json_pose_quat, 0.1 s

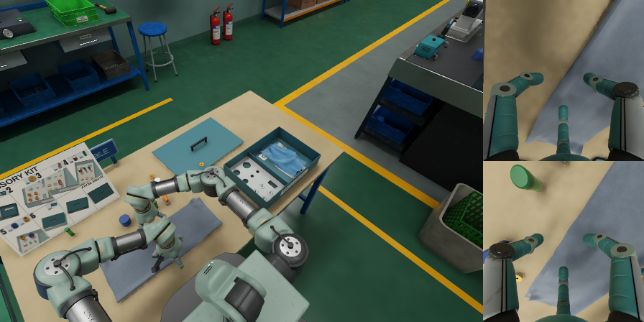R 568 -13 44, 3 0 -100, -100 5 -3, 72, tips 0 -44 147, 38 22 146, -38 22 147. L 385 -5 43, -2 0 -100, 55 84 -1, 71, tips 0 44 147, 38 -22 146, -38 -22 147. Base. Camera -11 76 1062, 43 -47 -77, -69 -72 5
{"right": {"position": [0.568, -0.013, 0.044], "rotation": [0.009, -0.689, 0.724, -0.009], "gripper": 0.072, "thumb": [0.000, -0.044, 0.147], "index": [0.038, 0.022, 0.146], "middle": [-0.038, 0.022, 0.147]}, "left": {"position": [0.385, -0.005, 0.043], "rotation": [0.007, -0.285, -0.958, 0.002], "gripper": 0.071, "thumb": [0.000, 0.044, 0.147], "index": [0.038, -0.022, 0.146], "middle": [-0.038, -0.022, 0.147]}, "base": [0.000, 0.000, 0.000]}

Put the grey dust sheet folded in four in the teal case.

{"right": {"position": [0.567, -0.013, 0.034], "index": [0.039, 0.022, 0.146]}, "left": {"position": [0.385, -0.005, 0.034], "rotation": [0.010, -0.285, -0.958, -0.002], "gripper": 0.072}}
